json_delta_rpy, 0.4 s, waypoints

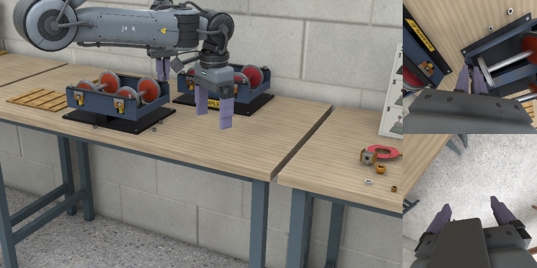R 160 -246 210, 0 0 -100, 0 -100 0, 94. L 327 342 132, 0 0 -100, -99 13 0, 12. Base. Camera -439 -1191 638, 47 79 -39, 86 -52 0

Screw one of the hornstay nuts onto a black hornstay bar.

{"right": {"position": {"x": -0.2, "y": -0.2, "z": 0.2}}, "left": {"position": {"x": -0.5, "y": -0.4, "z": 0.2}, "rotation": {"roll": -0.2, "pitch": 0.4, "yaw": 0.0}, "grip": 0.29}}
